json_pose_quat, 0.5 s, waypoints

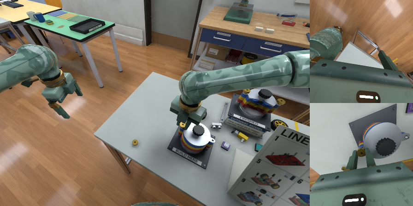R 415 -111 111, -1 0 -100, -58 -82 0, 23. L 490 341 149, 1 0 -100, 100 -6 1, 110. Base. Head 0 50. Camera 143 0 569, 64 0 -77, 0 -100 0
{"right": {"position": [0.415, -0.111, 0.111], "rotation": [0.000, -0.953, 0.302, 0.006], "gripper": 0.023}, "left": {"position": [0.490, 0.341, 0.149], "rotation": [0.003, 0.729, 0.684, 0.001], "gripper": 0.110}, "base": [0.000, 0.000, 0.000], "head": [0.002, 0.872]}

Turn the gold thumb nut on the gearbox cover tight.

{"right": {"position": [0.417, -0.112, 0.112], "rotation": [-0.003, -0.897, 0.442, 0.006], "gripper": 0.019}, "head": [-0.001, 0.875]}
